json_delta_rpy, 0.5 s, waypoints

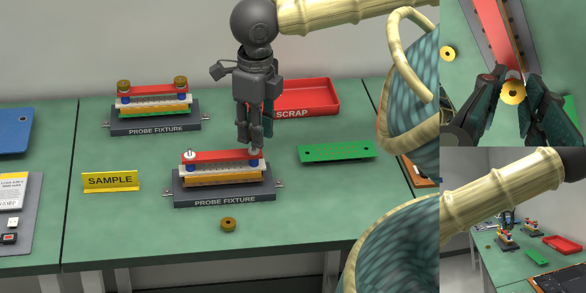R 645 -154 137, 0 0 -100, 40 -92 0, 26. Camera -243 524 963, 66 -44 -61, -57 -82 -3

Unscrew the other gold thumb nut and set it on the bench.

{"arm": {"position": {"x": -47.8, "y": -62.1, "z": -36.3}, "rotation": {"roll": -0.3, "pitch": -0.3, "yaw": -53.4}, "grip": 0.17}}
